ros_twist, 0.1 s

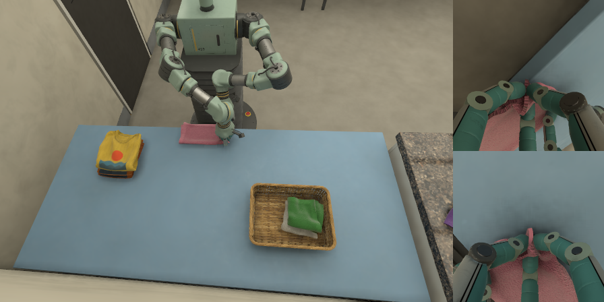R 529 108 817, -5 0 -100, 56 -83 -3, 4, tips 0 -6 147, 9 8 147, -10 8 144. L 443 103 817, 50 10 -86, 18 96 22, 6, tips 0 6 147, 9 -7 148, -12 -8 147. Base. Camera 1166 228 1835, -49 -10 -87, -8 99 -7

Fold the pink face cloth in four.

right_twist: {linear: {x: -0.002, y: 0.008, z: 0.025}, angular: {x: 0.09, y: 0.05, z: -0.01}}
right_gripper: {position: 0.039}
right_thumb: {thumb_x: 0.000, thumb_y: 0.000, thumb_z: 0.000}
right_index: {index_x: 0.000, index_y: 0.000, index_z: 0.000}
right_middle: {middle_x: 0.000, middle_y: 0.000, middle_z: 0.000}
left_twist: {linear: {x: 0.002, y: 0.001, z: 0.030}, angular: {x: 0.00, y: 0.00, z: 0.00}}
left_gripper: {position: 0.045}
left_thumb: {thumb_x: 0.000, thumb_y: 0.000, thumb_z: 0.000}
left_index: {index_x: 0.000, index_y: 0.000, index_z: 0.000}
left_middle: {middle_x: 0.000, middle_y: 0.000, middle_z: 0.000}
cmd_vel: {linear: {x: 0.000, y: 0.000}, angular: {z: 0.00}}
